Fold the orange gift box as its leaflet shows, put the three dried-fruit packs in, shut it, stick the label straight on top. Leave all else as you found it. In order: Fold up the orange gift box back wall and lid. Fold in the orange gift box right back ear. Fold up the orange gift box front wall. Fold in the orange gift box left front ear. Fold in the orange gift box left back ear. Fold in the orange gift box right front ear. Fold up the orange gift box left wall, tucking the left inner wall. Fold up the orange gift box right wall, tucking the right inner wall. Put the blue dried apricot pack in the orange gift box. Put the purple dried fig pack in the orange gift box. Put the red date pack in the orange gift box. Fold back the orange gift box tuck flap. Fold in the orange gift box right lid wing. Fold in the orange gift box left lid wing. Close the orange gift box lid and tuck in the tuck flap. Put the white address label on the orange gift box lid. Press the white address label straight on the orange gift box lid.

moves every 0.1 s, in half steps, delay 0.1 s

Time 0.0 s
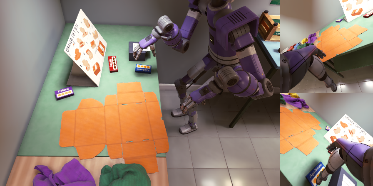C550 R522705493500600500404500471096t515488623i521606624m504606625r487607622e582712534 L580705404500600500596500529096t515512623i521394624m504394625r487393622e667693425

hold
R498500499
R490504493501494502500e487500509
R477508487501486502500e468500522
R462514482503480503500e448496534
R449520482501476502500e434492547
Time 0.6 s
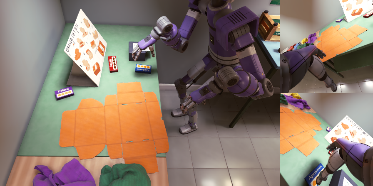C550 R520706491499600501406499466096t515488623i521606624m504606625r487607622e579712536 L581705404500600500596500529096t515512623i521394624m504394625r487393622e667693425

R436524489500474500500e421484560
R429524501499476496500e414476568
R423520514497480491500e411466573
R423514527494486486500e417458573
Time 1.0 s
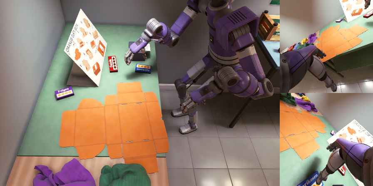C550 R508710489499600502413500450096t515488623i521606624m504606625r487607622e563709548 L580705404500600500596500529096t515512623i521394624m504394625r487393622e667693425

R428502537492492485500e431456569
R435494541490498486500e443458564
R447490536489500488500e457464552
R465490525492502493500e475476534
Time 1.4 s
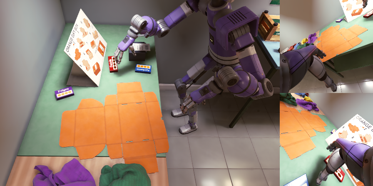C550 R493712496509600498417506444096t515488623i521606624m504606625r487607622e548700562 L580705404500600500596500529096t515512623i521394624m504394625r487393622e667693425

R483494514495502496500e488488517
hold
hold
hold
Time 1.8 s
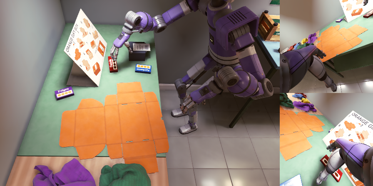C550 R488711499513599494417507445096t515488623i521606624m504606625r487607622e545696567 L580705404500600500596500529096t515512623i521394624m504394625r487393622e667693425

L468502524496506499500
L435504547494510498500
L420506557492512498500
L419506559492512498500
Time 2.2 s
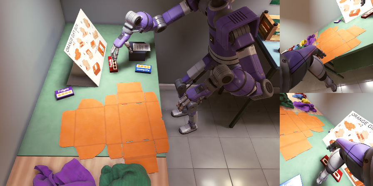C550 R489710499513599494417507445096t515488623i521606624m504606625r487607622e545696567 L574706409501600498597500526096t515512623i521394624m504394625r487393622e663690421

L421504560492512498500e433458452
L421504560492512498500e420468461
L422506556494512498500e410496479
L422506556494514498500e402526499
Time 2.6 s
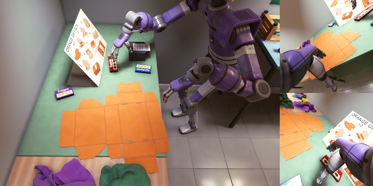C550 R489710499513599494417507445096t515488623i521606624m504606625r487607622e545696566 L558707421503600492598498517096t515512623i521394624m504394625r487393622e649682411

L422506558492514500500
L421504560492512500500
L419506561492512498500
L419504559492514498500
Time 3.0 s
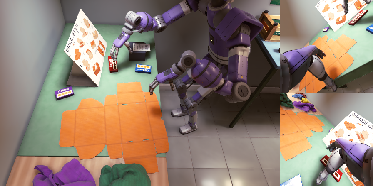C550 R489710499513599494417507445096t515488623i521606624m504606625r487607622e545696566 L541708433504599486600497508096t515512623i521394624m504394625r487393622e627689414

L421506560492514498500
L424506558492512500500
L421506560492512500500
L422504556494514498500
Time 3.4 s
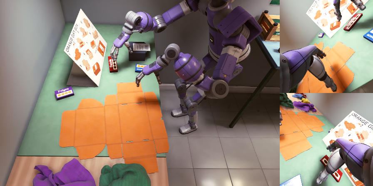C550 R489710499513599494417507445096t515488623i521606624m504606625r487607622e545696566 L525709446505598480600495499096t515512623i521394624m504394625r487393622e606693423

L422506558494514498500
L429506554492512498500
L457502533
L484500512
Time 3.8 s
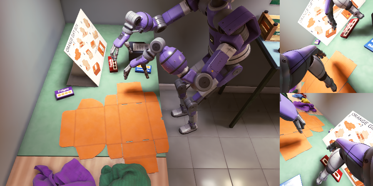C550 R488711499513599494417507445096t515488623i521606624m504606625r487607622e545696566 L509711458505596474599493490096t515512623i521394624m504394625r487393622e590692433

hold
hold
hold
hold
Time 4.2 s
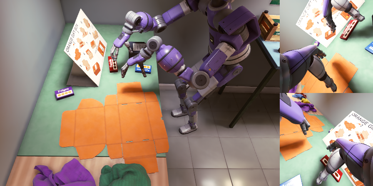C550 R488710499513599494417507445096t515488623i521606624m504606625r487607622e545696566 L507711459504596473599493489096t515512623i521394624m504394625r487393622e588691435

R500492500 L500494500499500502500
R498476499499500502500e504480495 L500476500e501488509
R498456499e509460492 L498456499499500502500e503474518
R498442499499500502500e509446490 L498444499e502460521
R500444500e509446490 L500444500e502458520
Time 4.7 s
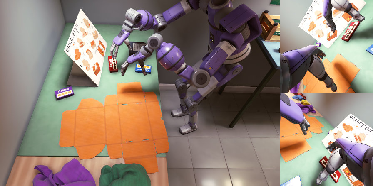C550 R488703499512599493417506445096t515488623i521606624m504606625r487607622e546689565 L506703459503596473599494489096t515512623i521394624m504394625r487393622e588686437

R500450500e511448493 L500450500500500500500e505458518
R500458500e514448496 L499458502e509460519
R502474501e520452498 L502474501e514462521
R502494501501500498500e520468498 L502494501501500498500e515476519
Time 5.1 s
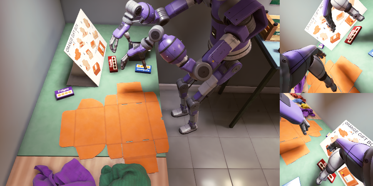C550 R488693499512599493417506445096t515488623i521606624m504606625r487607622e548678564 L506693459503596473599494489096t515512623i521394624m504394625r487393622e590677442

R502510501 L502510501e509496513
hold
L500498500500500500500
R500494500
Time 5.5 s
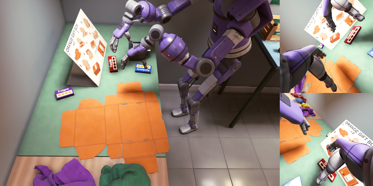C550 R488694499513599494417507445096t515488623i521606624m504606625r487607622e550677564 L507694459504596473599493489096t515512623i521394624m504394625r487393622e591677443

hold
B500501500
B500504499
B499508498
